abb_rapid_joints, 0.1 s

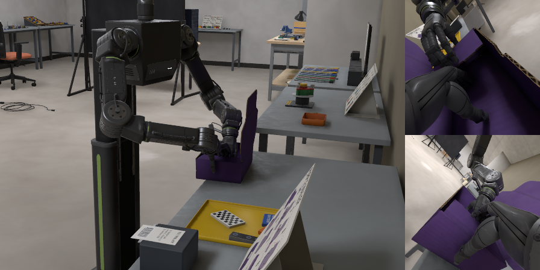R joints 30 39 -56 90 107 -56 -87, 409 -60 885, 1 40 -92, -20 90 39, 80, tips 13 -10 103, 18 81 105, 4 83 105, -10 82 102, -24 86 87. L joints 16 29 -50 103 42 -55 -20, 395 31 834, 1 -1 -100, -41 91 -1, 68, tips 13 1 105, 18 -78 105, 3 -81 105, -10 -78 102, -23 -78 90. Torso joints 832. Base. Camera 1200 -1564 1458, -48 84 -27, 87 50 2
T_ROB_R: MoveAbsJ [29.9,39.0,-55.9,90.1,107.3,-56.2,-87.2], vmax, fine, tool0;
T_ROB_R: g_MoveTo 79.6;
T_ROB_R: Set_thumb [12.6,-10.2,103.3];
T_ROB_R: Set_index [18.2,81.3,105.2];
T_ROB_R: Set_middle [3.5,82.7,105.4];
T_ROB_R: Set_ring [-10.3,82.2,102.0];
T_ROB_R: Set_little [-23.6,86.2,86.7];
T_ROB_L: MoveAbsJ [15.8,28.7,-49.5,103.3,42.3,-55.3,-20.2], vmax, fine, tool0;
T_ROB_L: g_MoveTo 68.2;
T_ROB_L: Set_thumb [13.4,1.2,104.5];
T_ROB_L: Set_index [18.0,-78.3,105.5];
T_ROB_L: Set_middle [3.3,-80.9,105.2];
T_ROB_L: Set_ring [-10.4,-78.4,102.0];
T_ROB_L: Set_little [-22.7,-78.4,90.4];
Set_torso [831.7];
Set_base [0.0,0.0,0.0];

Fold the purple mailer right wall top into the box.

T_ROB_R: MoveAbsJ [32.8,39.7,-60.8,93.6,98.5,-52.2,-82.0], vmax, fine, tool0;
T_ROB_R: g_MoveTo 69.3;
T_ROB_R: Set_thumb [12.5,-3.9,104.0];
T_ROB_R: Set_index [17.7,76.0,105.2];
T_ROB_R: Set_middle [3.5,77.7,105.4];
T_ROB_R: Set_ring [-10.3,77.2,102.0];
T_ROB_R: Set_little [-23.6,82.8,88.4];
T_ROB_L: MoveAbsJ [16.1,28.3,-50.2,101.6,42.9,-55.4,-21.3], vmax, fine, tool0;
T_ROB_L: g_MoveTo 53.2;
T_ROB_L: Set_thumb [8.6,-3.2,104.6];
T_ROB_L: Set_index [17.2,-78.3,105.5];
T_ROB_L: Set_middle [5.3,-79.4,107.2];
T_ROB_L: Set_ring [-10.3,-78.6,101.8];
T_ROB_L: Set_little [-23.0,-79.8,90.4];
Set_torso [830.1];
